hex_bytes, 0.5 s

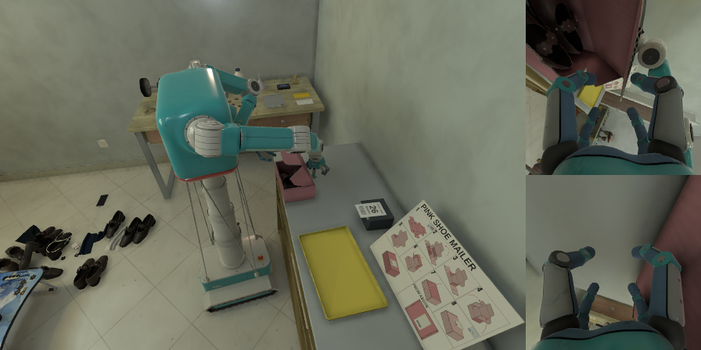R 230 944 1062, 18 93 31, -88 1 48, 70, tips 0 -41 123, 41 0 123, 0 42 123, -41 0 124. L 2 788 1029, 85 30 -43, 53 -51 68, 65, tips 0 40 123, 39 0 123, 0 -39 123, -40 0 123. Base. Camera 1842, -4 67 74, 100 6 0

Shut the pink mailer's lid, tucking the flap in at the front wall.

8008008008008008007238008008008008008008008008008008008006708E77CF8E6BD56297B0800800800800800800800800800800800800800800800
